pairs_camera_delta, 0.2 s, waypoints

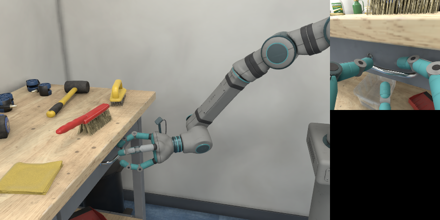R -149 154 1215, -98 15 -12, -10 18 98, 53, tips 0 -35 179, 32 18 179, -31 18 179. Camera 1394, -2 -93 -37

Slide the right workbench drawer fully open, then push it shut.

position x=-14 y=+2 z=-1 rotation rx=+0.1 ry=+0.1 rz=-0.1 grip=-9 thumb thumb_x=+0 thumb_y=+5 thumb_z=+0 index index_x=-5 index_y=-2 index_z=+0 middle middle_x=+4 middle_y=-3 middle_z=+0
